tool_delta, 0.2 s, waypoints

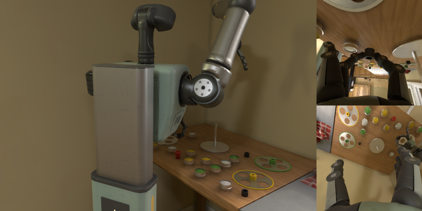R 360 92 1313, 0 100 0, -91 0 42, 126, tips 0 -75 145, 23 74 147, 0 74 147, -23 74 147. L 131 502 1461, 18 83 -53, 94 0 33, 19, tips 0 20 144, 23 -88 141, 0 -17 146, -23 -88 141. Base. Camera 582, 0 22 98, 100 -1 0

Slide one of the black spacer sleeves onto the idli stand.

R500500500 L472536483490500486485t500492498i500495496m500512496r500495496 B500500500
